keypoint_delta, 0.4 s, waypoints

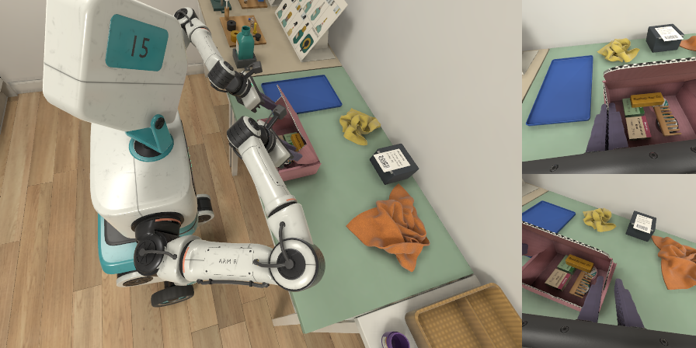R 171 665 467, 62 71 32, 51 -5 -86, 22. L 123 702 687, 70 67 23, 33 -2 -94, 2. Base. Camera 844, 9 86 50, 99 -10 0

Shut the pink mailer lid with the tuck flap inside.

R527512451454489551498469571 L500500501499500502502500494
